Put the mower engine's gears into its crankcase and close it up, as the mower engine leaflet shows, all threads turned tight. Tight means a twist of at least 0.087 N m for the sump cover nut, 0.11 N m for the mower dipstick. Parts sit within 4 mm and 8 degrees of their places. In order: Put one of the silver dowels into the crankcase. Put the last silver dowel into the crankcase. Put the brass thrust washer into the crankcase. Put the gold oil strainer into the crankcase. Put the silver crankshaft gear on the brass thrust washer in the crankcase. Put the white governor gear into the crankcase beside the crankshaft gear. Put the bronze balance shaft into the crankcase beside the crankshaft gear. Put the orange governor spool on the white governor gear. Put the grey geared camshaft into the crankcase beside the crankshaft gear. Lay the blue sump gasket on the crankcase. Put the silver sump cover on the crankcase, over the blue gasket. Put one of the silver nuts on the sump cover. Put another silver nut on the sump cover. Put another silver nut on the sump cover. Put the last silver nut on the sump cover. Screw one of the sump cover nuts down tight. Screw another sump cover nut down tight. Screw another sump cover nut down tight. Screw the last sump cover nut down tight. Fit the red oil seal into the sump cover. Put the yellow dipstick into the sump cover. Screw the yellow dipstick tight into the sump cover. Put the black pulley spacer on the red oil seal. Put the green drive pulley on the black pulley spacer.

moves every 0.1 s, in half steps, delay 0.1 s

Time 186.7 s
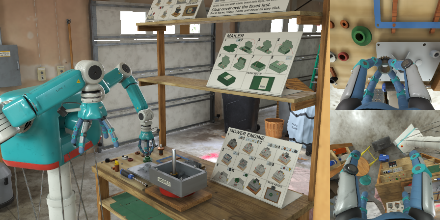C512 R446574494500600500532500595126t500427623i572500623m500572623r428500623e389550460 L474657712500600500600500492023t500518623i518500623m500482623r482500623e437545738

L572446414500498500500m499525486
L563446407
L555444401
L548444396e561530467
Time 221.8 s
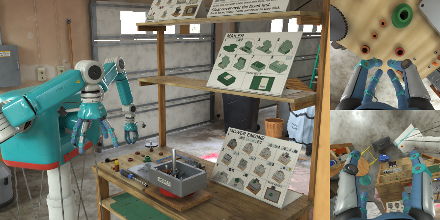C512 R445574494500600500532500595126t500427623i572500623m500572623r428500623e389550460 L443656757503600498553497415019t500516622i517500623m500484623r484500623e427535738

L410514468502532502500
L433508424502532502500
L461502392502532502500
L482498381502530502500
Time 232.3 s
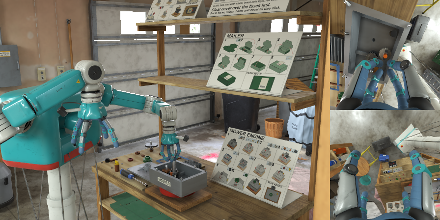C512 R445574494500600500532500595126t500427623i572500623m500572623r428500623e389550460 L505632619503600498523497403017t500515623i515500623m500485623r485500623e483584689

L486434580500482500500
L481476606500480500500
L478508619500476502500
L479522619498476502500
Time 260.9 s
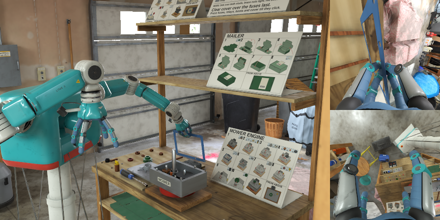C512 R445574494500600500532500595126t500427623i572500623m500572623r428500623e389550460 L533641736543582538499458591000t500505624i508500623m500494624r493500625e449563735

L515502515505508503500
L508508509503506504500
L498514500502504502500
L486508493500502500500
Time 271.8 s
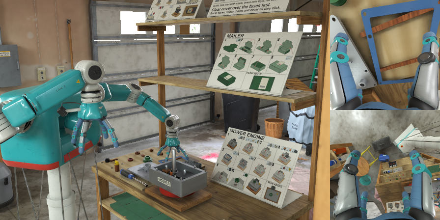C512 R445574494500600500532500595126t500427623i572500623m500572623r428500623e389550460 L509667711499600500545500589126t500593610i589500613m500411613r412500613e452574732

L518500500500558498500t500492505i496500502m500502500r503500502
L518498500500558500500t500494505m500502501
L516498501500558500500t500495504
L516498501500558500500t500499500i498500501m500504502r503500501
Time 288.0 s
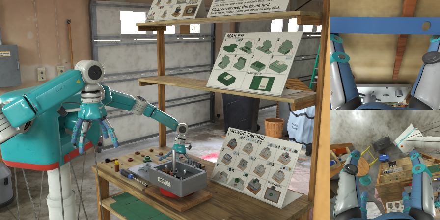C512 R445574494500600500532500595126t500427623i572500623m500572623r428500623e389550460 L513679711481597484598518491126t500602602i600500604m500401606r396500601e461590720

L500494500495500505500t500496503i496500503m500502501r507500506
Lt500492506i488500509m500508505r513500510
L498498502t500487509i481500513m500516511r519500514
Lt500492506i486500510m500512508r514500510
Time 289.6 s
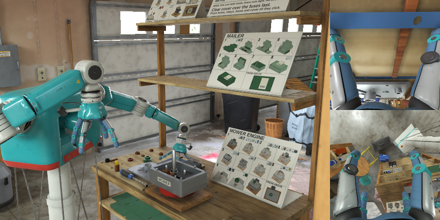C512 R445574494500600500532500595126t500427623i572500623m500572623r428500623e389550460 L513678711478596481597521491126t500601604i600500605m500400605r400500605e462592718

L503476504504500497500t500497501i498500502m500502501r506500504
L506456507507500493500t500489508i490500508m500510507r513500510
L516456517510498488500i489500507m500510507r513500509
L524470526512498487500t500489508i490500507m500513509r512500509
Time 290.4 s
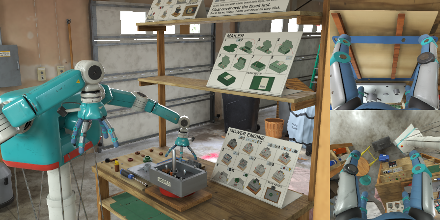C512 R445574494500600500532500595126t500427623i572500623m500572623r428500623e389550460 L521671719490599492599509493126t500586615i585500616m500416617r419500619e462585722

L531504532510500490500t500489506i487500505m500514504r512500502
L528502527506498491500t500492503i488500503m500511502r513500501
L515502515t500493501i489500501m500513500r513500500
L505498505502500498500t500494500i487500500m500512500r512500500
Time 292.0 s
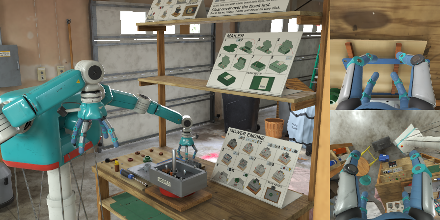C512 R445574494500600500532500595126t500427623i572500623m500572623r428500623e389550460 L529672727499600500600501494053t500539623i529500623m500472623r472500623e465588717

Lt500498500i496500499m500504499r504500499
Lt500492497i483500494m500516494r516500494
Lt500496500i499500500m500501500r501500500
Lt500490497i490500496m500511496r511500496
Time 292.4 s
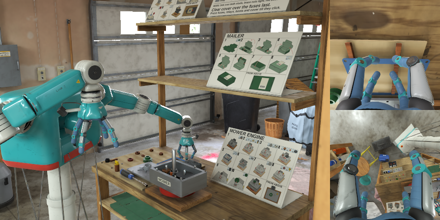C512 R445574494500600500532500595126t500427623i572500623m500572623r428500623e389550460 L529672727499600500600501494039t500530623i523500622m500477622r478500622e465588717

Lt500503502i508500503m500492503r492500503
Lt500510503i512500504m500488504r488500504
Lt500524506i527500507m500473507r472500507
Lt500533504i540500504m500460504r459500504
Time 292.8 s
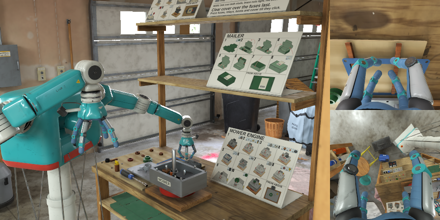C512 R445574494500600500532500595126t500427623i572500623m500572623r428500623e389550460 L529672727499600500600501494036t500527623i522500623m500478622r478500623e465588717

Lt500538499i541500499m500459499r459500499
Lt500526496
Lt500515496i518500495m500482495r482500495
Lt500507497i509500497m500491497
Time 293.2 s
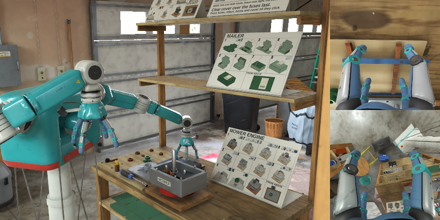C512 R445574494500600500532500595126t500427623i572500623m500572623r428500623e389550460 L529672727499600500600501494117t500567626i564500626m500436626r436500626e465588717

hold
L498498500t500498500i498500500m500502500r502500500
L498500500t500485500i488500500m500512500r512500500
L500502500t500486500
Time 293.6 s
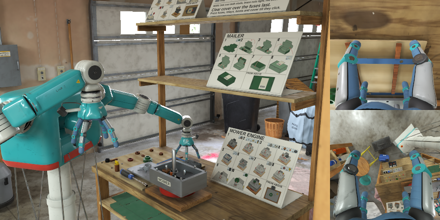C512 R445574494500600500532500595126t500427623i572500623m500572623r428500623e389550460 L529672727499600500600501494126t500572623i572500623m500428623r428500623e465588717

L500504500t500489499i490500499m500510499r510500499
L500504500t500494499i490500499m500510499r510500499
L500504502t500496500i489500500m500511500r511500500
L500504502t500496500i488500500m500512500r512500500
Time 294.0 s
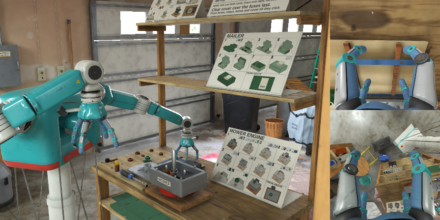C512 R445574494500600500532500595126t500427623i572500623m500572623r428500623e389550460 L530673727499600500600501494102t500557623i558500623m500442623r442500623e465589716

L500504500t500495500i488500500m500512500r512500500
L498504500t500493500i488500500m500512500r512500500
L498504500500502500500t500492500i488500500m500512500r512500500
L498504500t500491500i488500500m500512500r512500500
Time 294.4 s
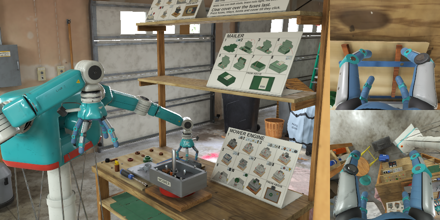C512 R445574494500600500532500595126t500427623i572500623m500572623r428500623e389550460 L530675727499600500600501494082t500551623i544500623m500456623r456500623e466590715

Lt500491500i488500500m500512500r512500500
Lt500490500i488500500m500512500r512500500
Lt500488500i495500500m500505500r505500500
Lt500488500i495500500m500505500r505500500
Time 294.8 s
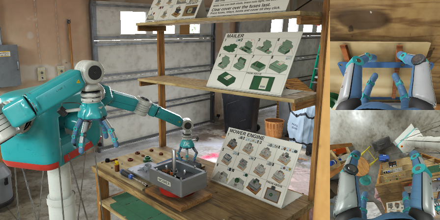C512 R445574494500600500532500595126t500427623i572500623m500572623r428500623e389550460 L530676727499600500600501493058t500541623i531500623m500469623r469500623e466590714

Lt500488500i496500500m500504500r504500500
Lt500496498i490500497m500510497r510500497
Lt500498500i498500500m500502500r502500500
Lt500496499i494500498m500506498r506500498
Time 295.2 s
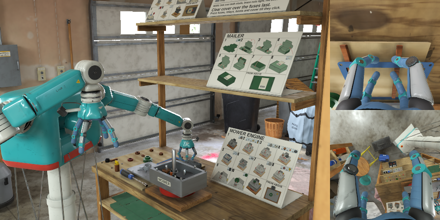C512 R445574494500600500532500595126t500427623i572500623m500572623r428500623e389550460 L530676727499600500600501493039t500527623i525500623m500475623r475500623e466590714

Lt500486496i484500493m500515493r515500493
Lt500497501i502500501m500498501r498500501
hold
hold
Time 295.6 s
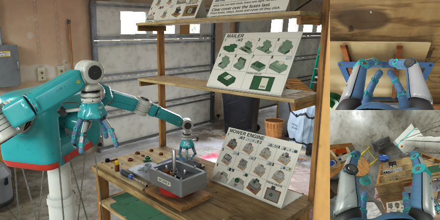C512 R445574494500600500532500595126t500427623i572500623m500572623r428500623e389550460 L530676727499600500600501493020t500519620i514500619m500485619r486500619e466590714

Lt500503501
hold
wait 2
L498504500502500500500
L498510502
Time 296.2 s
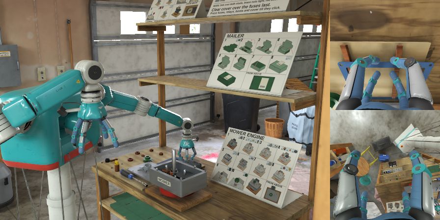C512 R445574494500600500532500595126t500427623i572500623m500572623r428500623e389550460 L530676727499600500600501493036t500525623i524500623m500476623r476500623e466590714

L498512500
L500510500
L498506500
L498504500
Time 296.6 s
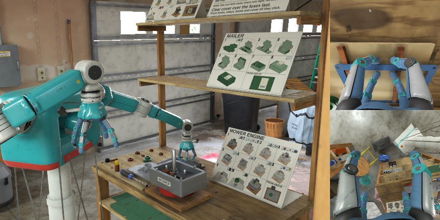C512 R445574494500600500532500595126t500427623i572500623m500572623r428500623e389550460 L530678727499600501600501493036t500525623i524500623m500476623r476500623e467592712

hold
L498502500
hold
Lr499500500
hold
Li501500500
Lt500496500i496500500m500504500r504500500
Lt500495500i495500500m500505500
Lr505500500
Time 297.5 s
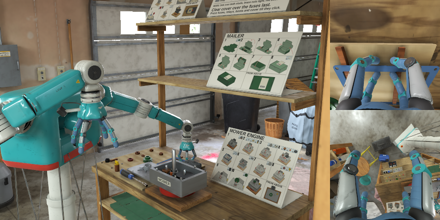C512 R445574494500600500532500595126t500427623i572500623m500572623r428500623e389550460 L530679727499600501600501493035t500524623i524500623m500476623r476500623e467593712

Lt500495500i495500500m500505500r505500500
Lt500495500i495500500m500505500r505500500
Lt500495500i495500500m500505500r505500500
L498502500t500498499i497500499m500503499r503500499
Lt500495497i492500496m500508496r508500496
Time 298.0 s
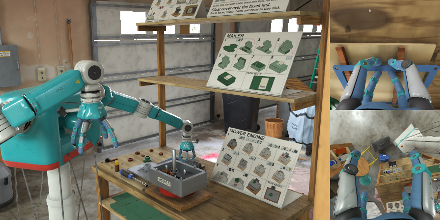C512 R445574494500600500532500595126t500427623i572500623m500572623r428500623e389550460 L530679727499600501600501493024t500518624i519500624m500481624r481500624e467593712

Lt500492495i488500493m500513493r512500493
Li489500494m500511494r511500494
Lt500495498i493500497m500507497r507500497
hold
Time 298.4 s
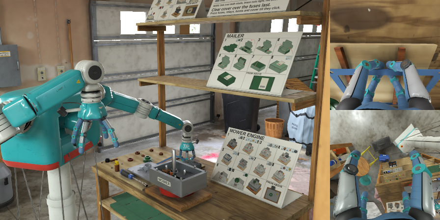C512 R446574494500600500532500595126t500427623i572500623m500572623r428500623e389550460 L530680727499600501600501493008t500512620i509500619m500491619r490500619e467593711

Lt500504504i506500505m500494505r494500505
Lt500502504i504500505m500497505r496500505
L500496500t500501503i503500504r497500504
L500498498t500498502i498500502m500502502r502500502
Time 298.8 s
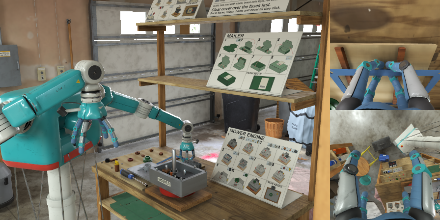C512 R445574494500600500532500595126t500427623i572500623m500572623r428500623e389550460 L530679727499600501600501493009t500511622i512500622m500489622r488500622e467593711

Lt500496500i496500500m500504500r504500500
L500502498t500495500i495500500m500505500r505500500
L502502498t500495500i494500500m500506500r506500500
Lt500501500i495500500m500501500r501500500
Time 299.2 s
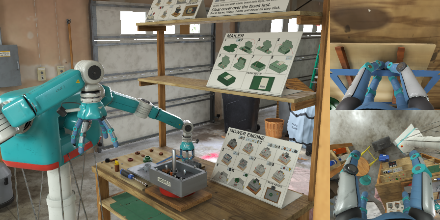C512 R445574494500600500532500595126t500427623i572500623m500572623r428500623e389550460 L530679727499600501600501493004t500508623i509500623m500491623r491500623e468593711

Lt500498499i498500499m500503499r502500499
Lt500494496i493500495m500508495r507500495
Lt500490495i489500493m500513493r512500493
Li488500493m500513493r512500493
hold
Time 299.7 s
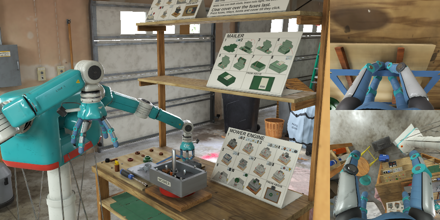C512 R445574494500600500532500595126t500427623i572500623m500572623r428500623e389550460 L530679727499600501600501493001t500507623i507500623m500493623r492500623e468593711

Lm500511494
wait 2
L498498500
L500496500
L498490500
L498486500
L496482501
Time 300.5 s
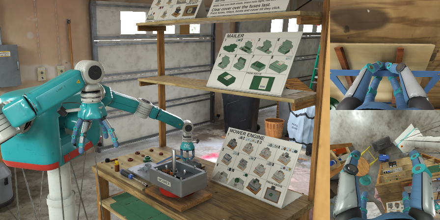C512 R446574494500600500532500595126t500427623i572500623m500572623r428500623e389550460 L530679726499600501600501493001t500507623i506500623m500493623r493500622e468592712

L495480497
L493474497
L493470495
L491466494
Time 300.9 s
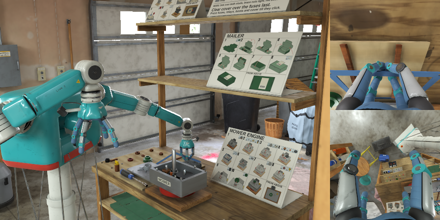C512 R445574494500600500532500595126t500427623i572500623m500572623r428500623e389550460 L530675726499600501600501493000t500507623i506500623m500493623r493500622e466589716

L488464492
L486460491t500493496i491500495m500509495r508500496
L481458488t500494497i493500496m500508496r507500496
L478458484t500496498i494500497m500506497r506500497
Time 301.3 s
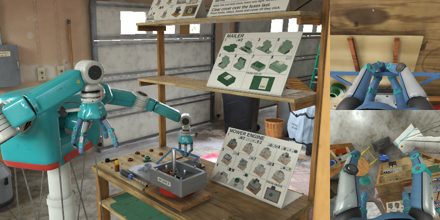C512 R445574494500600500532500595126t500427623i572500623m500572623r428500623e389550460 L528667724499600501600501493000t500507623i506500623m500493623r493500622e462583722

L476456482
L473456479
L470458475i493500496m500507496
L466460474
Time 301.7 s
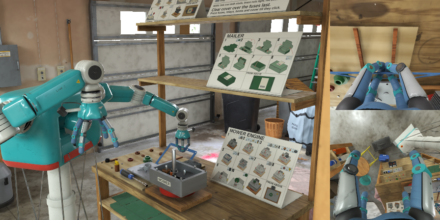C512 R445574494500600500532500595126t500427623i572500623m500572623r428500623e389550460 L523658720499600501600501493001t500507623i507500623m500493623r493500623e458575728

L464462473t500494497i492500495m500509495r508500496
L461466469i491500494r509500495
L459470468t500493496i489500494m500511494r510500494
L459474468t500492496i489500494m500512494r511500494
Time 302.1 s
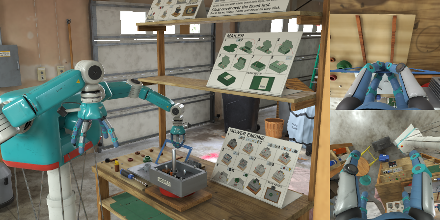C512 R445574494500600500532500595126t500427623i572500623m500572623r428500623e389550460 L515650714499600501600501493000t500507623i507500623m500493623r493500623e453567733

L459478468
L461482469t500495497i493500496m500507496r507500496
L461484469t500497498i495500498m500505497r504500498
L466480472
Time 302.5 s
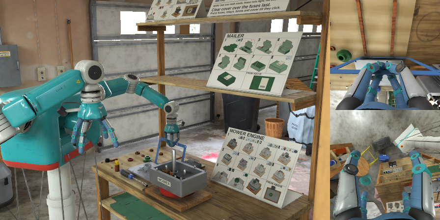C512 R445574494500600500532500595126t500427623i572500623m500572623r428500623e389550460 L507646706499600501600501493000t500507623i507500623m500493623r493500622e449560735

L471474479t500497498i495500498m500505497
L483468487i495500497
L491464496t500494496i491500494m500510494r509500495
L496464499t500492496i488500493m500512493r511500494
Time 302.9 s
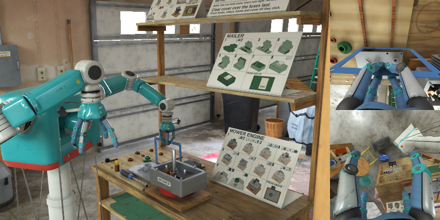C512 R445574494500600500532500595126t500427623i572500623m500572623r428500623e389550460 L501641701499600501600501493001t500507623i507500623m500493623r493500623e446556736

L498468498
L500472498t500499501i498500501m500502501r501500501
L500476500t500497501i497500501m500503501r503500501
L498482502t500497500i498500500m500502500r503500500
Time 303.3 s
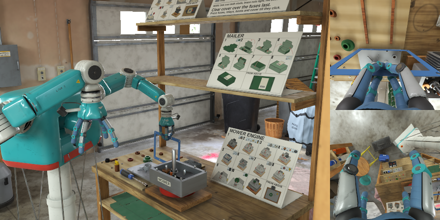C512 R445574494500600500532500595126t500427623i572500623m500572623r428500623e389550460 L501634701499600500600501493000t500506623i506500623m500494623r493500623e445552736

L498486500t500494497i492500496m500507496r507500496
L498490500t500490494i486500492m500514492r513500492
Lt500489493i484500491m500515491r515500491
L500496500t500489494r514500492
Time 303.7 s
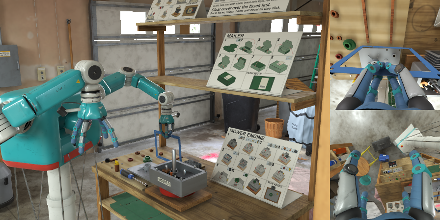C512 R445574494500600500532500595126t500427623i572500623m500572623r428500623e389550460 L501631701499600500600501493000t500506624i506500624m500494624r494500623e444550736

Lm500514492
hold
hold
L496496501
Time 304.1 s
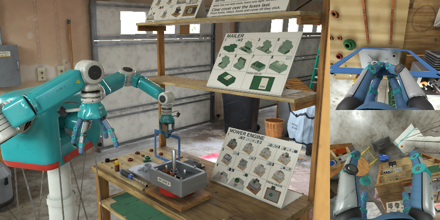C512 R445574494500600500532500595126t500427623i572500623m500572623r428500623e389550460 L501631701499600500600501493000t500506624i506500624m500494624r494500623e444550736

L496496499
L495494497
L493494493
L490490492
